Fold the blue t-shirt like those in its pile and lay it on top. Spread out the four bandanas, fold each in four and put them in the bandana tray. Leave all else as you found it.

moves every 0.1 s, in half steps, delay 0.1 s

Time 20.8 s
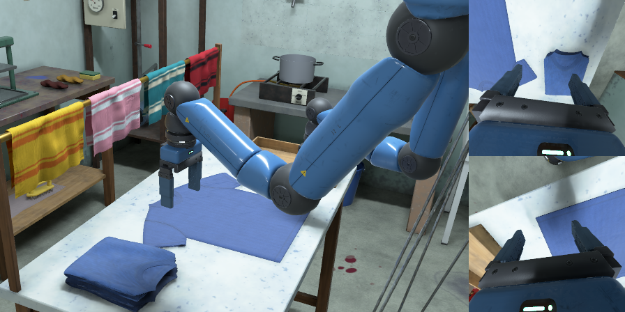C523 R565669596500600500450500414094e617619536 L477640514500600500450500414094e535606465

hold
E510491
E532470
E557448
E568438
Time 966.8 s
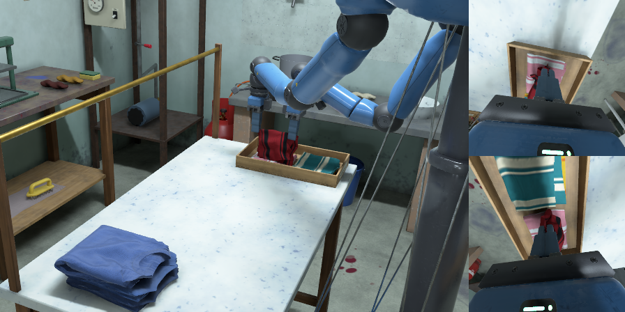C523 R559664679494600496462494408004e628628643 L527664693498600494538506592002e554606620

R510522519 L508520519
R508522519499500502500 L509522520500500503500
R508524519497500500500 L508524519
R509524518 L506522521
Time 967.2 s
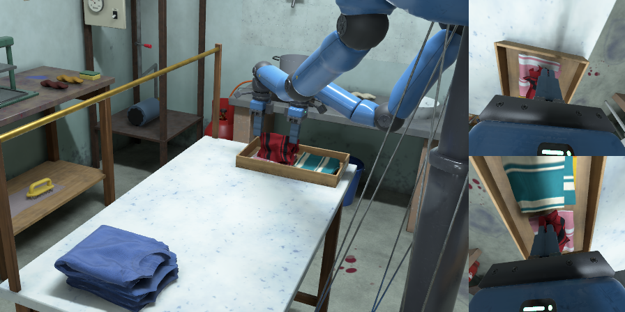C523 R561670684494600493463492408004e629628645 L529670698496600494538507592002e555599626

R509522518499500502500 L508522519502500501500
R509522518499500502500 L509524518505502504500
R509524515 L507524516509502505500
R507524516 L506524518515500504500
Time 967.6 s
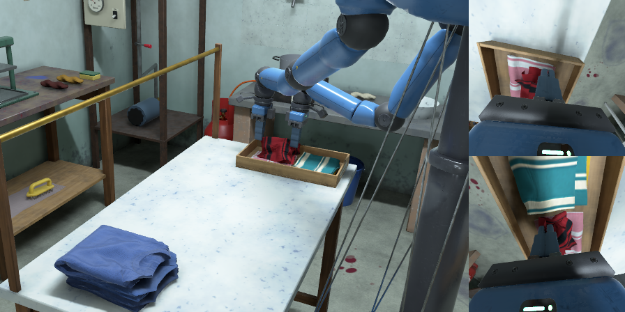C523 R562675688493599492463490408004e630628646 L531675701495600496538506592002e555593630

R507522514499500502500 L506522515515500504500
R507518511 L504518514513502503500
R505514509 L502514510512502502500
R503510505 L502510507509500502500
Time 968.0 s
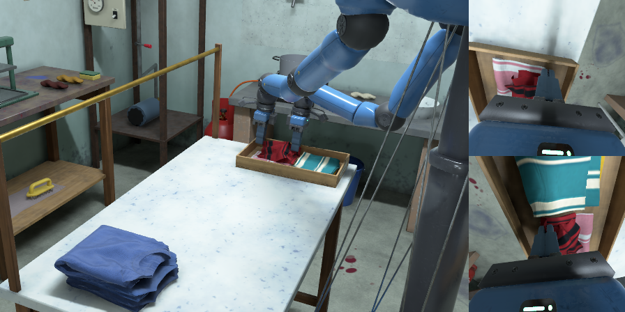C523 R564680691492599492463489408004e631628647 L532679704493600506539498592002e557597628

R502504501 L500506503
hold
hold
R500494497 L500494497497500500500
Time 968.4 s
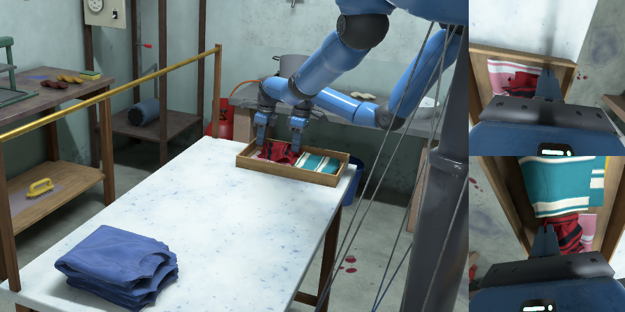C523 R564681691492599492463490408004e631628647 L532681705492599509538495592002e557600626

R499488494 L498488496493500499500
R498482493501500498500 L496480492488500495500
R496476489503500497500 L495474488487500494500
R494470485 L493470484487500494500
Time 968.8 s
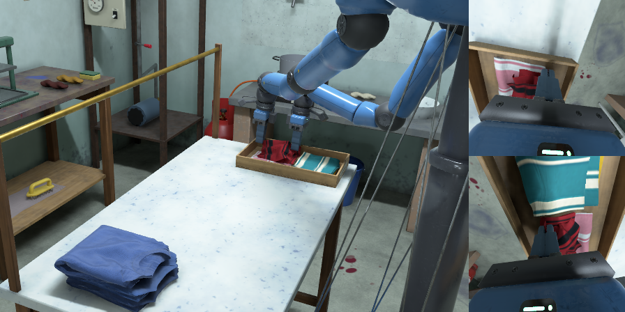C523 R563678690493599493463490408004e631628647 L532677704494600502538500592002e556596629

R492468481503500500500 L492468481485500496500
R492468478504500498500 L491466480490500497500
R493468476 L489466475
R490468474501500498500 L487468471
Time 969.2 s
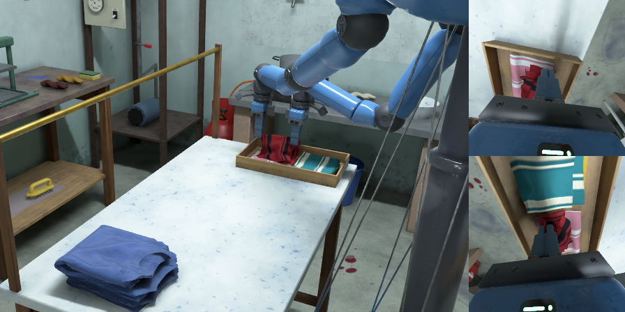C523 R561671686494600495462493408004e630629645 L530671700497600494538506592002e554594629

R490468471501500498500 L487468469501500498500
R489470470504500498500 L486468467
R487472469 L487470466503500500500
R487476466501500498500 L487476466503500500500
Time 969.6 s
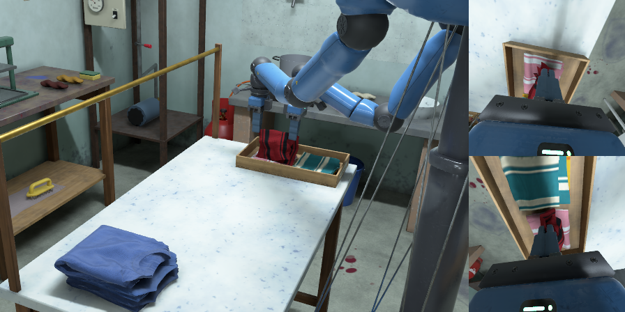C523 R559664680495600498463496407004e629628643 L527663693498600496538505592002e554604621

R487480466503500500500 L485480462503500500500
R487482463504500501500 L485482462503500497500
R486484460505502504500 L483484460503500497500
R485488459505500504500 L482488459503500500500
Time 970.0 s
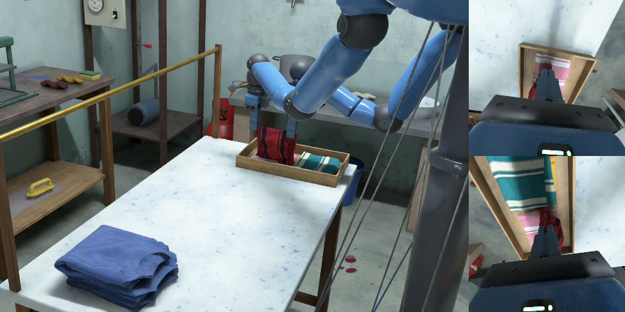C523 R555659671493600501462498408004e627629639 L523659684500600499538501592002e554613612

R485494462505500504500 L485494459503500500500
R487500466502500501500 L484498463
R489504470498500499500 L487504469501500498500
R491504477497500497500 L489506475
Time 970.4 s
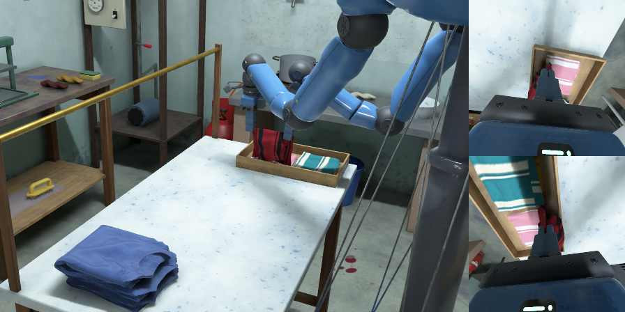C523 R552659664492600503462500407004e627629637 L520658677500600500538500592002e553617607

R493504484497500497500 L493506484
hold
hold
L500498500
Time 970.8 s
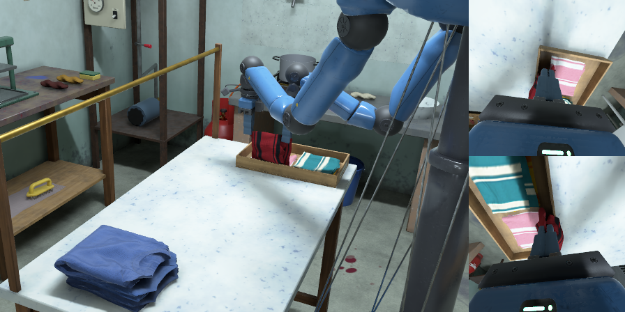C523 R551659661493600502462499408004e626629636 L519659674501600501538499593002e553619604

hold
R501500498
hold
hold
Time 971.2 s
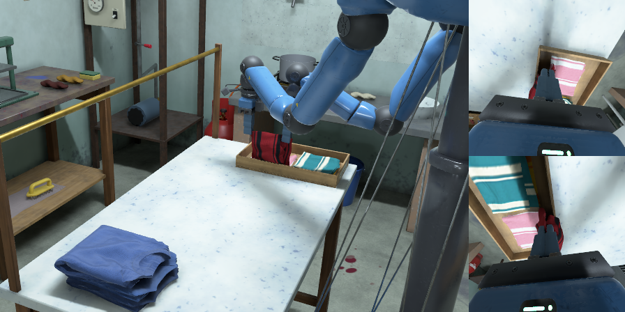C523 R551659661493600501462499407004e626629636 L519659674501600501538499592002e553619604

hold
hold
R501494498502500501500 L498494499
R501488498502500504500 L498488499499500502500
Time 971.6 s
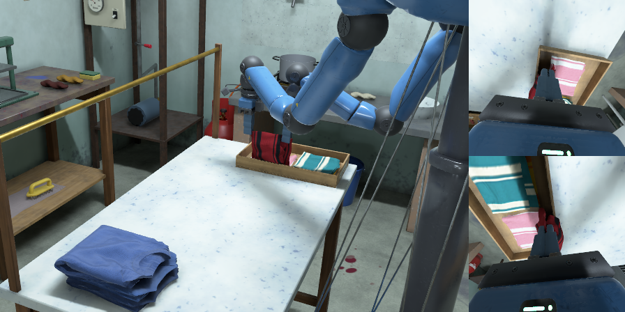C523 R551659661493600502462499407004e626629636 L519658674501600501538499592002e553619604

R500484497501500506500 L498484499497500503500
R500482497501500506500 L500482497497500503500
R500486497502500504500 L500484497499500504500
R500490497502500504500 L498490499
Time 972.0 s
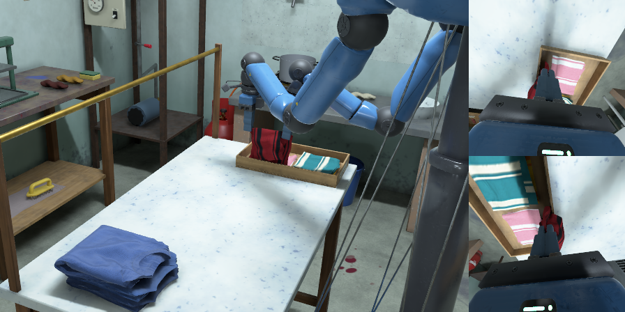C523 R551656660489599503462498407004e627629636 L519655673499600499538501593002e553618605

R501498498 L498500499
R501506498498500499500 L498506499503500500500
R500512500497500495500 L500512500
R502516501496500492500 L500514500503500500500
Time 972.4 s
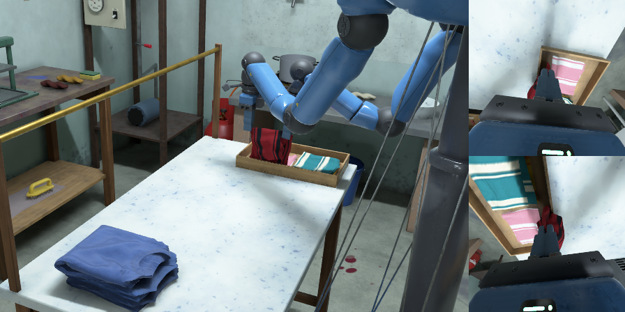C523 R551656660488599503462498407004e628629635 L519656673498600500538500593002e553619604

R503516503498500493500 L500514503503502497500
R503512503499500494500 L500512503501502496500
R502508501 L500508503500500497500
R502504501500500497500 L500506503
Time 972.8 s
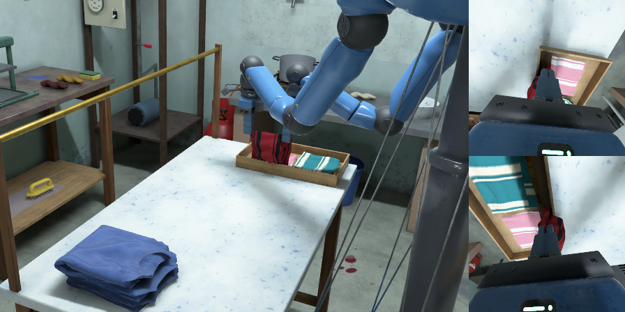C523 R551659661493600501462499407004e626629636 L519659674501600501538499592002e553619603

R502502501
L500500500500500500500
hold
L500498500
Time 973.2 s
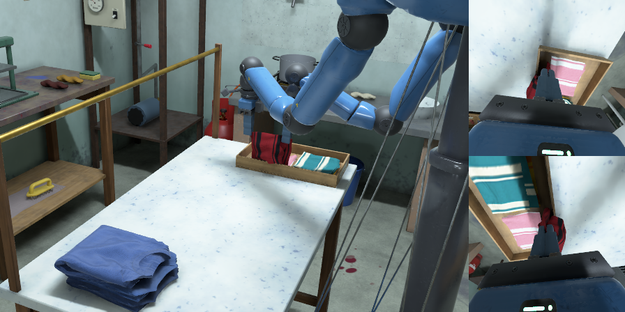C523 R551660661494600501462499407004e626629636 L519660674501600501538499592002e553619604

hold
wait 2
R503500503 L502500504
R505500507 L502500510
R507500514 L506500515499500502500
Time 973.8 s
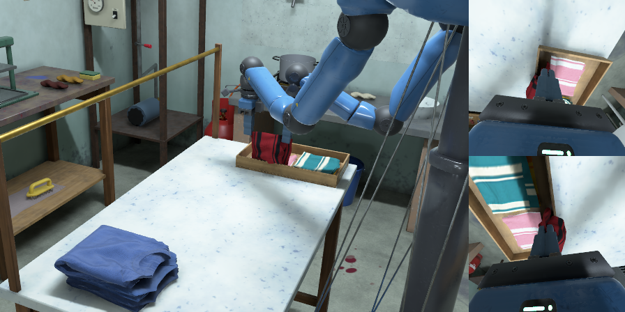C523 R551660661494600501462499407004e626629636 L520660674501600501538499593002e553619604

R510502519500500497500 L508500519
R513502521 L509502523497500503500
R514502524498500499500 L510504526
R514506524 L510504526499500502500
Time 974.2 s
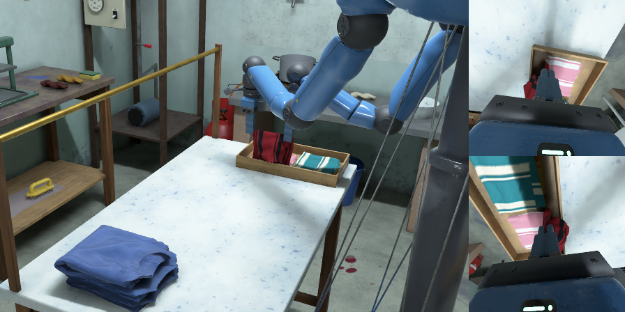C523 R553660666495600501463499407004e626629637 L521660679500600499538501593002e553616607

R514508524498500499500 L510504526497500503500
R512508523 L509506523
R512510523498502499500 L508510522499500502500
R511512522 L508512522
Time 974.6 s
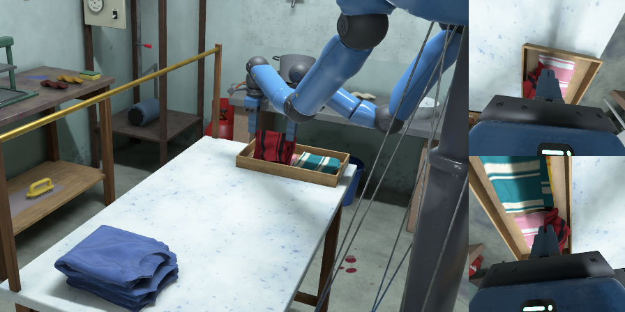C523 R556662671495600500462498407004e627629639 L524662684499600497538503593002e554613612

R511516522496500499500 L508514522499500502500
R510518519 L508516522499500502500
R510518519497500500500 L508518522
R510520519497500500500 L508518522499502502500
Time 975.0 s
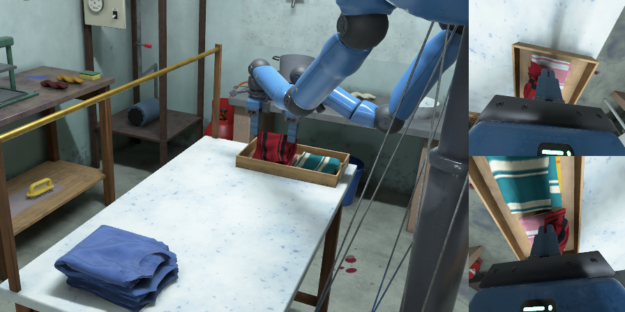C523 R558666676495600498462496408004e628629641 L526665689498600496538505593002e554609616

R512520520497500500500 L506518521
R510520519497500500500 L506518521
R510518519497500500500 L508518519
R509520518497500500500 L506518521
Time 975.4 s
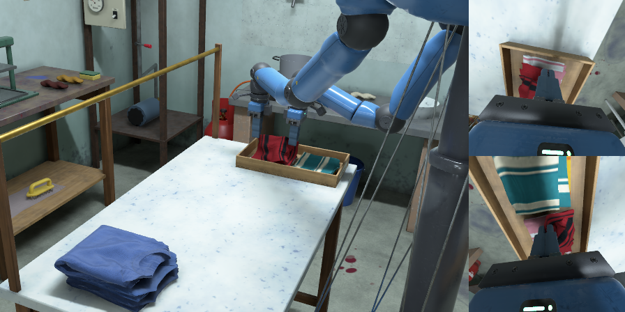C523 R560670680494600495462494408004e630629643 L528670694498600495538506592002e554605621

R509520518497500500500 L505520519502500504500
R510520519497500500500 L506520518
R509520518 L508518519502500504500
R509520518499500502500 L506518521505500504500
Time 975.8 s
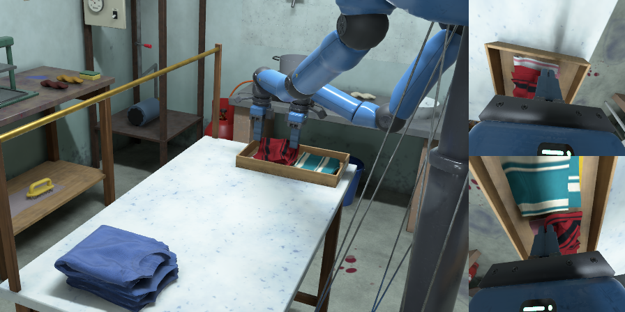C523 R561674685494600493462492408004e630629644 L529674698496600495538506592002e555599626

R509520518499500502500 L505520519507500504500
R510520516 L506520518510500503500
R509518518497500500500 L508518519512500505500
R509516515 L506518518512500505500
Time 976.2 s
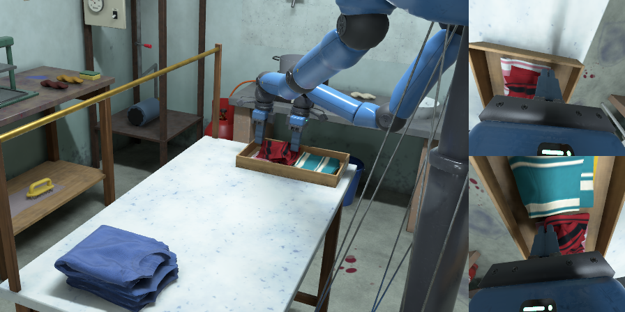C523 R563679689493599492463490408004e631629645 L531679702494600501538502593002e555595629

R510514513 L504516514513502503500
R507512511 L502512510512502502500
R505508507 L502508507509500502500
R503504503
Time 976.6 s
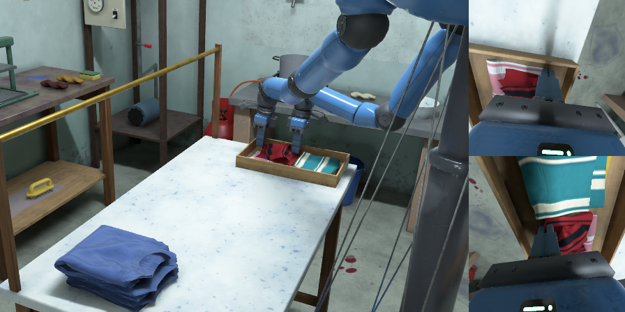C523 R564682692492599492463489408004e631628647 L532682705492599509539495592002e557599627

L499500502
hold
hold
R501502498500500500508 L498500499502500501510
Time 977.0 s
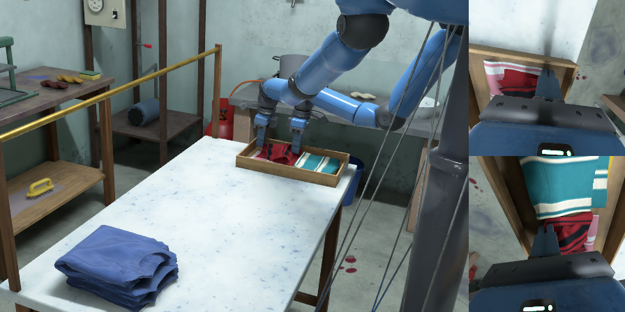C523 R564682692492599492463489408004e631628647 L532682706492599510538494592002e557599626

R501502498501500498510 L498502499502500501512
R504502501505500497500 L500504503503502500500
R503504505509500495500 L503504505507502498500
R504504508512502495500 L505504507511502496500
